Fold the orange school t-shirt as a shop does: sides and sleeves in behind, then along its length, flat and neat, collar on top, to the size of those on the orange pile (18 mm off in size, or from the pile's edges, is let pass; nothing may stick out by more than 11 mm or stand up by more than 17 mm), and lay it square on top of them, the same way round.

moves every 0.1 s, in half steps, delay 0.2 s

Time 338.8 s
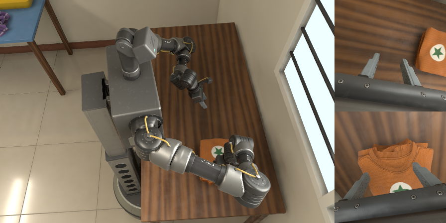C557 R555832373498600500400498500100e558732321 L537813462544589492496493400050e511777533

R496486521499470498500
R496486526502464499500e511486524
R498486529502462499500e512484532
R496486535500462500460
R496486539500462500460
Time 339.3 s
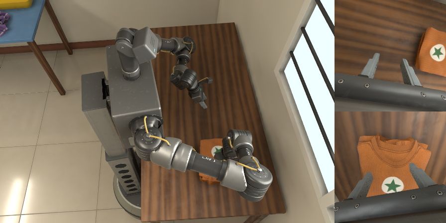C557 R555829378499600500403499477086e561729325 L537813462544589492496493400050e511777533

R495490544500462500462
R494490546500462500500
R493492549500464500500
R493494553502462499500
R492498556502462499500
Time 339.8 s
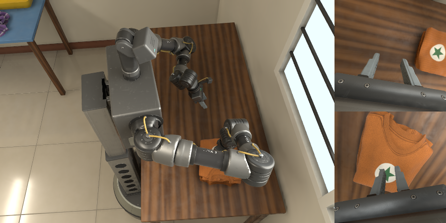C557 R554825390499600499419499441022e564727337 L537813462544589492496493400050e511777533

R492500556500462500500
R494504555500462500500e506498563
R493506553502462499500
R492510552502462499500
R493514549500462500500
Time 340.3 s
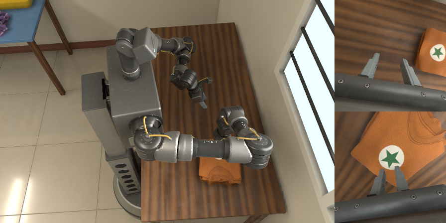C557 R552825403499600500441499419022e567727352 L537813462544589492496493400050e511777533

R495518542500464500500
R495520537500464500500
R495522533502466499500
R497524528502470499500
R498524521500474500500
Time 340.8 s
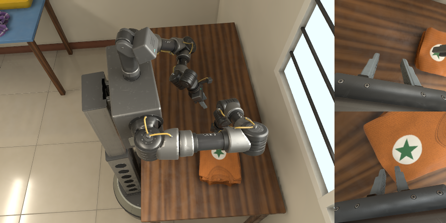C557 R550830417499600499476499403022e567729366 L537813462544589492496493400050e511778533

R497526517500480500500
R499526513500486500500
R500524509501490497500
R499524503501494497500
R498522501500496500500e497510508
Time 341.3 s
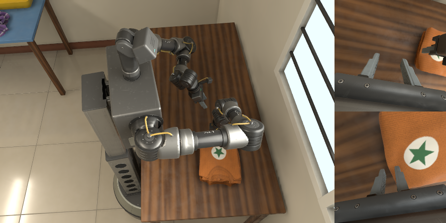C557 R550837422499600500496500400022e565734372 L537813462544589492496493400050e511778533

R501520502
R501520502
R498520501
R500518500
R499514498
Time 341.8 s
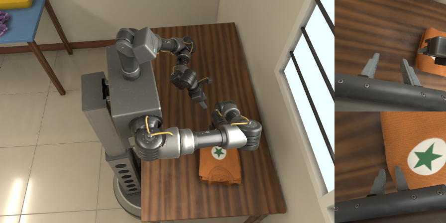C557 R550842422500600500499500400022e565738374 L537813462544589492496493400050e511777533

R499512498
hold
hold
hold
R499502498500500500497
